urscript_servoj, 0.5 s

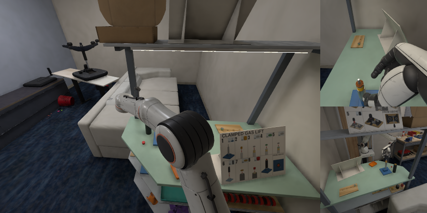R joints -39 28 84 -80 105 132, 656 205 246, 57 -14 -81, -23 -97 0, 26, tips 21 33 177, 22 99 178, 9 62 105, -14 57 94, -30 55 85. Torso joints 496. Base. Camera 29 164 762, 83 6 -56, 7 -100 0
servoj([-0.6751, 0.4850, 1.4596, -1.4038, 1.8271, 2.3120])
rq_move(207)
set_thumb([0.021, 0.033, 0.177])
set_index([0.022, 0.099, 0.178])
set_middle([0.009, 0.062, 0.105])
set_ring([-0.014, 0.057, 0.094])
set_little([-0.030, 0.055, 0.085])
set_torso([0.496])
set_base([0.000, 0.000, 0.0000])

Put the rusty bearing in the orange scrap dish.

servoj([-0.6219, 0.5721, 1.3875, -1.3926, 1.7641, 2.3192])
set_thumb([0.021, 0.033, 0.176])
set_index([0.021, 0.099, 0.178])
set_middle([0.009, 0.062, 0.106])
set_little([-0.029, 0.055, 0.085])
set_base([0.000, 0.000, -0.0003])
